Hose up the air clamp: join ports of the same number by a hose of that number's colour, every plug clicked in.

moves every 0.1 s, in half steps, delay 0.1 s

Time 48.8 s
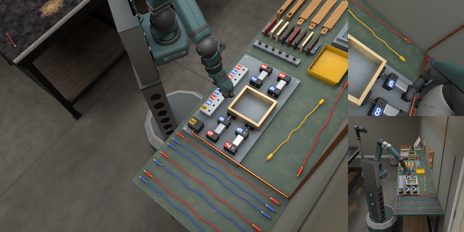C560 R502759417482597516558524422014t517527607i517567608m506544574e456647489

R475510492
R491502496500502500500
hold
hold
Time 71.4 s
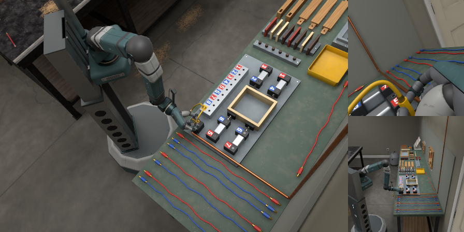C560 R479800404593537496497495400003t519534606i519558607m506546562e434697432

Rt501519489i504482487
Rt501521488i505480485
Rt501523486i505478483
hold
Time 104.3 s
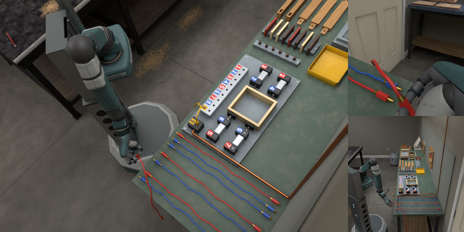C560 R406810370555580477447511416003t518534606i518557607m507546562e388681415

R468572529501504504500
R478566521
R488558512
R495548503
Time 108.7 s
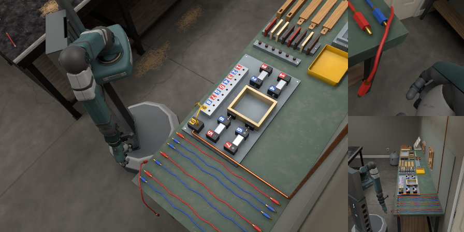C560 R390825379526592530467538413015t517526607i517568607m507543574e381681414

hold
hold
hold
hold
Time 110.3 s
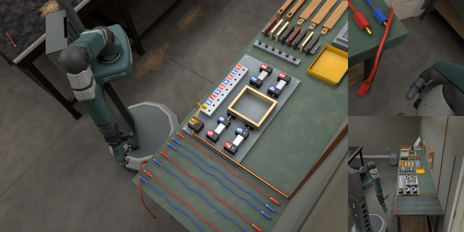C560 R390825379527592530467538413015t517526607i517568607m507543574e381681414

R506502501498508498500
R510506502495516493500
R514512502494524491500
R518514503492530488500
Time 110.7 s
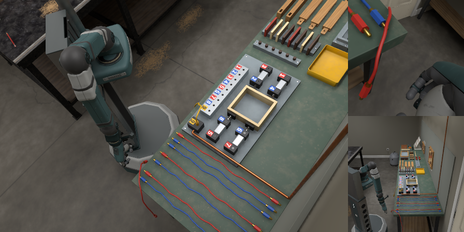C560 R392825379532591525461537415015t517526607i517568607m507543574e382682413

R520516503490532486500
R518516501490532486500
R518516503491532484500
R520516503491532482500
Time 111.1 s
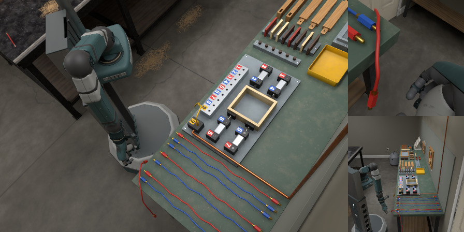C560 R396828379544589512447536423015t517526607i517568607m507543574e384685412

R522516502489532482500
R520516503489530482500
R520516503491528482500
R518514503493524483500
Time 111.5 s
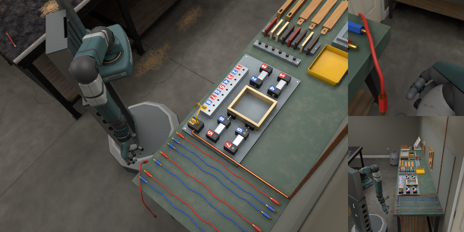C560 R400832379556582493435539434015t517526607i517568607m507543574e387691409

R514510502494518487500
R510508502498514489500
hold
hold
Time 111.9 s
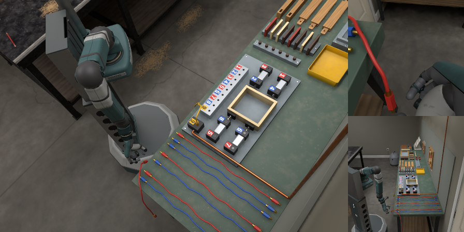C560 R404834379563575481430544444015t517526607i517568607m507543574e390695407

R500498500498500500500
hold
R500500500
R501502496
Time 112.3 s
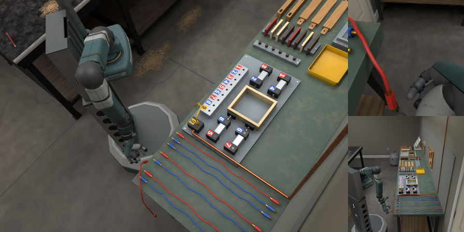C560 R404834379563575480430544443015t517526607i517568607m507543574e390696407

R505508485500498500500
R509514471
R515512470498496500500
R518508477498496500500
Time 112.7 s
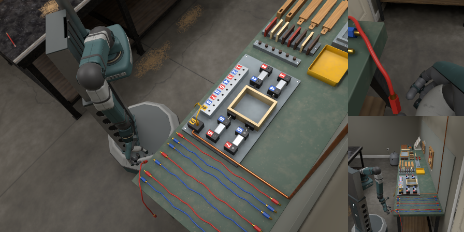C560 R406836375563575481431544442015t517526607i517568607m507543574e391698406

R512504488
R505500497500498500500
R500500500
hold
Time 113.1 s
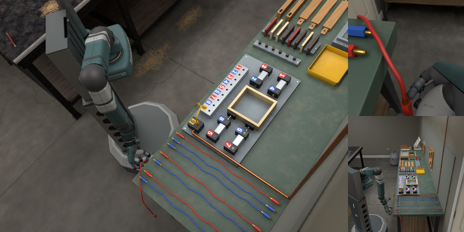C560 R408837373564575481432543441015t517526607i517568607m507543574e392699406

hold
hold
Rt500505500i500495500
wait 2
Ri501495500
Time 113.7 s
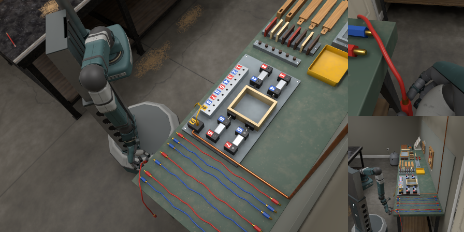C560 R408837373564575481432543441009t517530607i518564608m507543574e392699406

Ri500495500
Rt500497500
Rt500496500i500495500
Ri500495500
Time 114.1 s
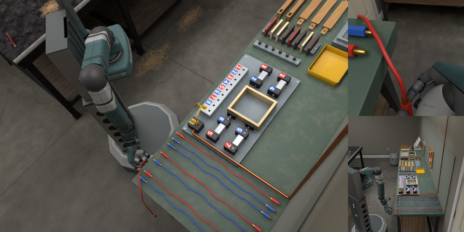C560 R408837373564575481432543441007t517530607i518559608m507543574e392699406

hold
Ri500495500
Ri500497500
Rt500503499i500498499m500500499
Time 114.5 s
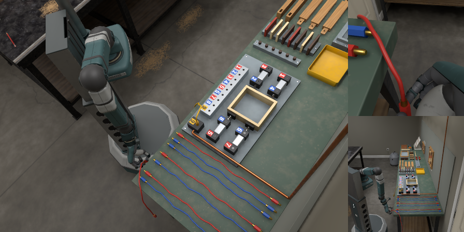C560 R408837373564575481432543441007t517527607i519555608m507543574e392699406

Rt501506498i501497497m500500497
Rt501507498i501496497
Rm500500497
Rt500505497i501493496m500500497
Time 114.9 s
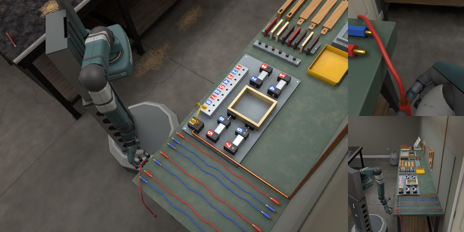C560 R408837373564575481432543441004t518531607i519556608m507543572e392699406

Ri501493496m500500497
Rm500500497
hold
Rm500500497
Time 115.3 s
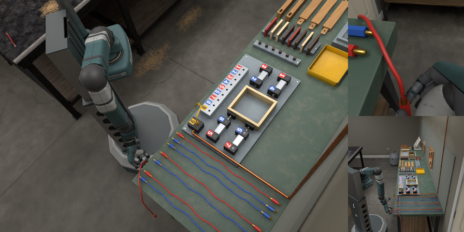C560 R408837373564575481432543441003t518532607i518556608m507543568e392699406

Rt500510494i503486492m500500497
Rt501519488i505479485m500501498
R496488499500498502500t502524483i506475479m500501498
R493466495499496504500m500501498
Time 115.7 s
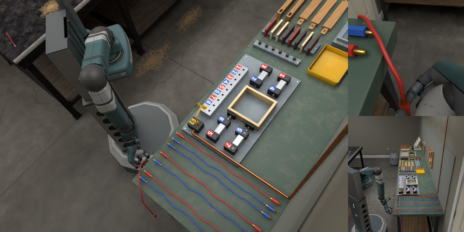C560 R407836373563575482432543440003t519532608i519556609m507544565e392698406

R487438492499492506500t502526482i507473478
R482416489498490510500m500501498
R478402486498488512500t501525481
R476398484498486512500
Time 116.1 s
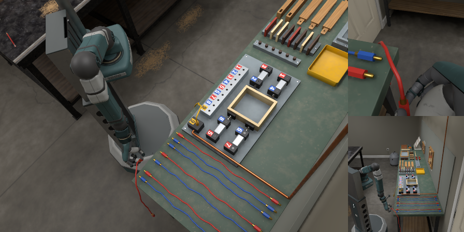C560 R403819370559579485434537435003t519532608i518556609m507545563e387681415

R476398484500486512500
R476398484500486512500
R476398484498486512500
R475398481498486512500
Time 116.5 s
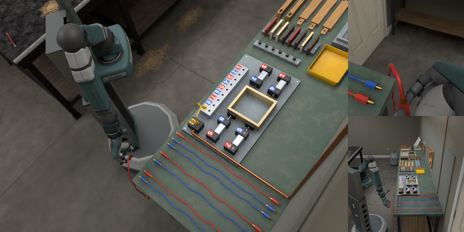C560 R398797367553584490438531428003t520533608i518556609m507545563e382664430

R473398479498484514500
R471400479498484514500
R469400478498486514500
R470402476498486514500
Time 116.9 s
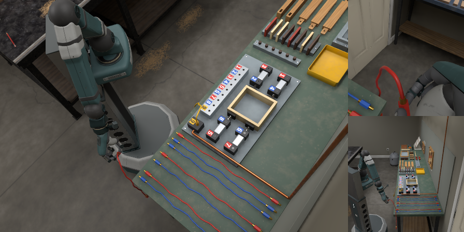C560 R391774363545589494444523421003t520533608i518556609m507545563e379654446

R470402476498486514500
R472402477498484514500
R472402477498484514500
R471402479498486514500
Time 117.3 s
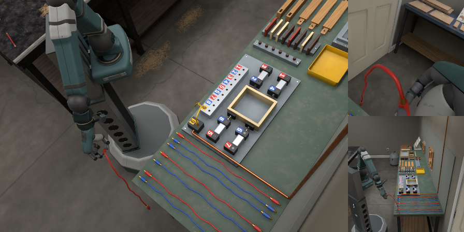C560 R384753358536593498452516414003t520533608i518556609m507545563e377649457

R473402479498486512500t500525480i507472476
R479404482498488512500
R484408485496490509500
R490410488495490507500
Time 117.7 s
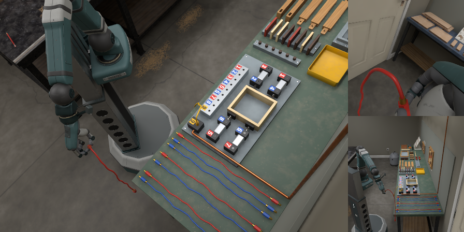C560 R379734354529596499458512410003t519533608i518556610m507545563e376648463

R494410489495492507500
R497412491495492505500
R499412492493492507500
R499412492493492507500
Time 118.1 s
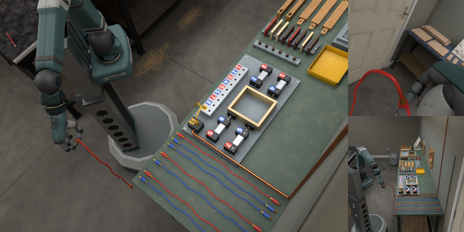C560 R378712352523597496465505407003t519533608i518556610m507545563e376646469

R505414495493492505500
R516416501493490505500
R533424508493488505500
R552436517493484503500
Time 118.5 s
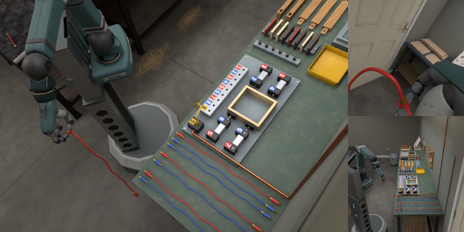C560 R381694352520598492472498404003t519533608i518556610m507545563e377646473

R566454526493482503500
R578474532496482501500
R583486535496482499500
R585490535496480499500
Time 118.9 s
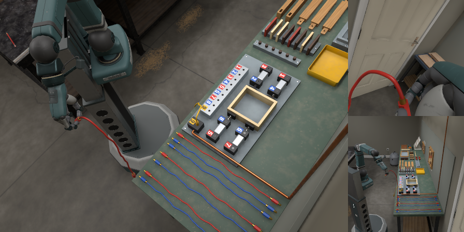C560 R396687358519598491485494401003t519533608i518556610m507545563e377645480

R584492539496480499500
R586494544498480498500
R583494547500480498500
R580496553500480498500
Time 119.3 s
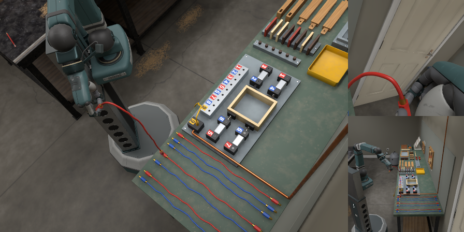C560 R413686367521598493501492400003t519533608i518556610m507545563e377645485

R579496559500480498500t500524481i507472475
R576496564502480498500
R573496570502478498500
R570500575504478501500
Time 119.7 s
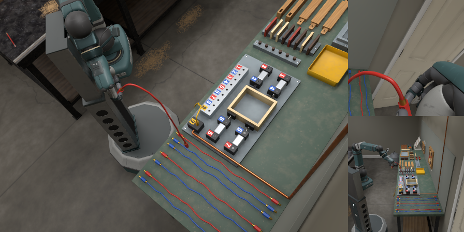C560 R428685381522598496516492402003t517533608i518557610m507545563e374645491

R567500581508478501500
R565500581509478504500
R565500581511476506500
R567498583513476506500
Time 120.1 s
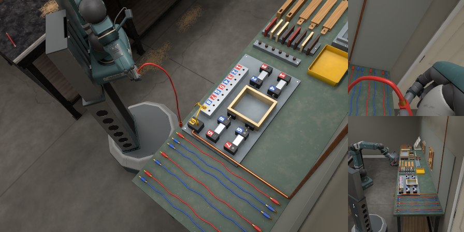C560 R441685398518598506533499406003t516533608i518557610m507545563e370646494

R567498583511476506500
R564500584508474503500
R564500584506472503500
R566500585506472503500
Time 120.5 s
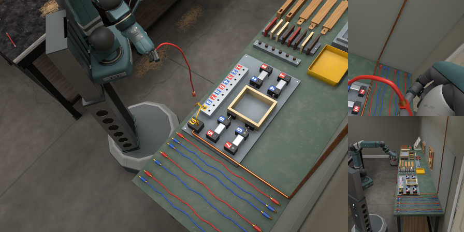C560 R452685413513598513548505413003t516533608i518557610m507545563e368646494

R566500585504474501500
R566500587502474500500
R562500586502474498500
R559500581501474496500
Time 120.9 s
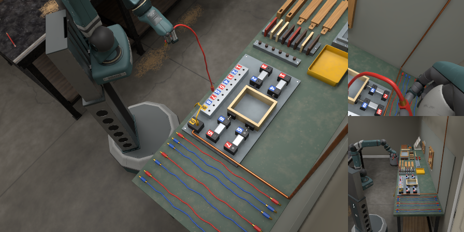C560 R467685433508598517567507426003t516534608i518557610m507545563e367646491

R551498570499478496500
R539498556499484496500
R526500537501490496500
R513500519
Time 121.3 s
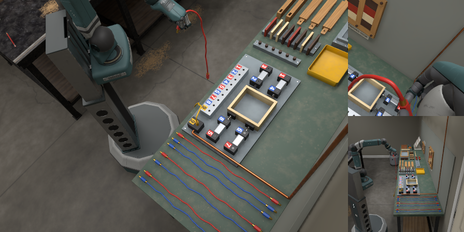C560 R475685444508598517576505435003t516534608i518557610m507545563e367646489

hold
hold
hold
hold
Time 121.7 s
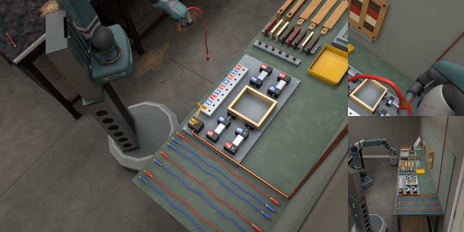C560 R475685445509598518576505435003t516534608i518557610m507545563e367646489

hold
R502500502t503524482i507471473
hold
hold
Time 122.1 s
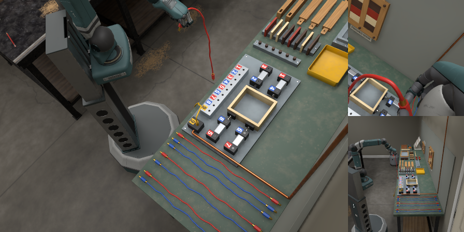C560 R475685445509598518576505435003t516533608i519557610m507545563e367646489

hold
hold
hold
hold
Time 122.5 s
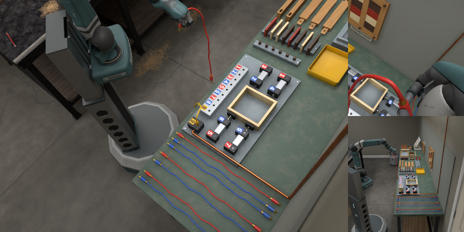C560 R475685445509598518576505435003t516533608i519557610m507545563e367646489

hold
hold
hold
hold
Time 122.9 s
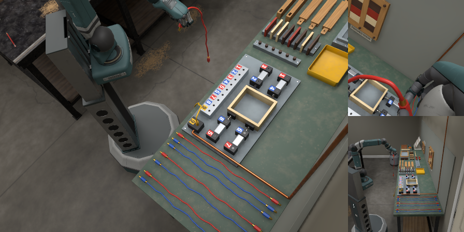C560 R475685445509598518576505435003t516533608i519557610m507545563e367646489

hold
hold
hold
hold
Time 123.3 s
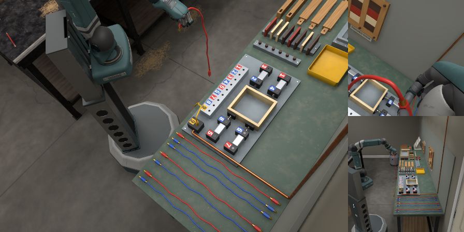C560 R475685445509598518576505435003t516533608i519557610m507545563e367646489

hold
hold
hold
hold
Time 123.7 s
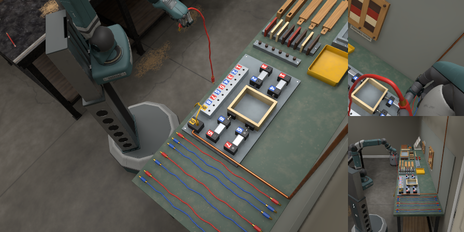C560 R475685445509598518576505435003t516533608i519557610m507545563e367646489

hold
hold
hold
hold
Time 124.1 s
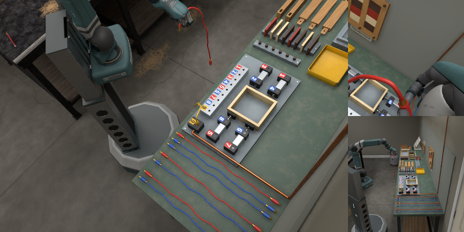C560 R475685445509598518576505435003t516533608i519557610m507545563e367646489

hold
hold
hold
hold
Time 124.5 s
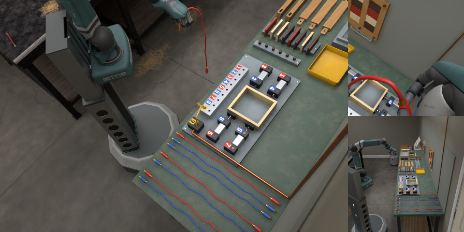C560 R475685445509598518576505435003t516533608i519557610m507545563e367646489

hold
hold
hold
hold
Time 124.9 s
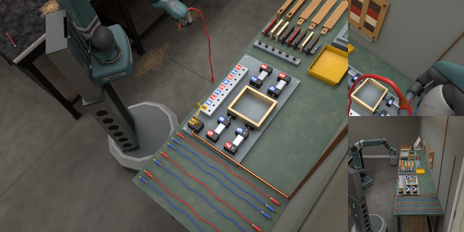C560 R475685445509598518576505435003t516533608i519557610m507545563e367646489

hold
hold
Rt504524483
hold
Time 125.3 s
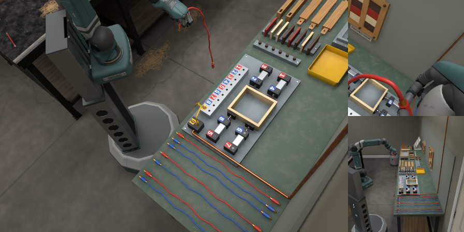C560 R475685445509598518576505435003t516533608i519557610m507545563e367646489

hold
hold
hold
hold
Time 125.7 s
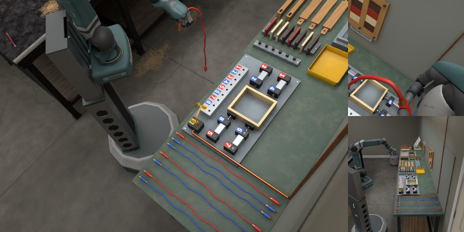C560 R475685445509598518576505435003t516533608i519557610m507545563e367646489

hold
hold
hold
hold
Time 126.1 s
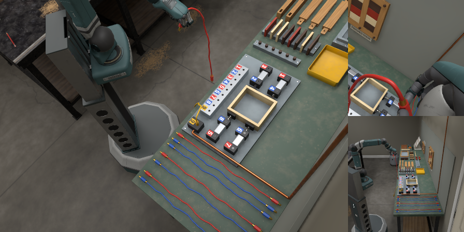C560 R475685445509598518576505435003t516533608i519557610m507545563e367646489

hold
hold
hold
hold
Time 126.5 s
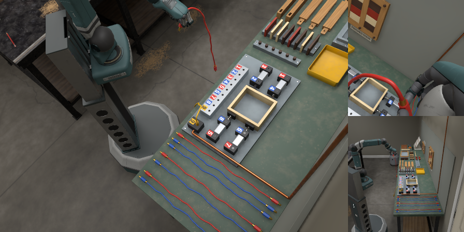C560 R475685445509598518576505435003t516533608i519557610m507545563e367646489

hold
hold
hold
hold
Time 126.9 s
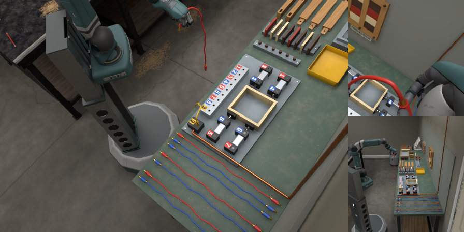C560 R475685445509598518576505435003t516533608i519557610m507545563e367646489

hold
hold
hold
hold
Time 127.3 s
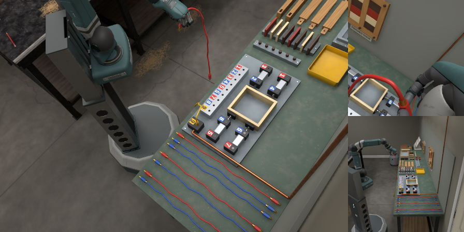C560 R475685445509598518576505435003t516533608i519557610m507545563e367646489

hold
hold
hold
hold
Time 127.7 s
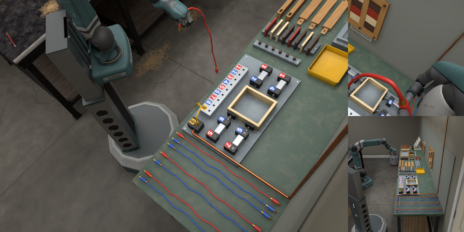C560 R475685445509598518576505435003t516533608i519557610m507545563e367646489

hold
hold
hold
hold
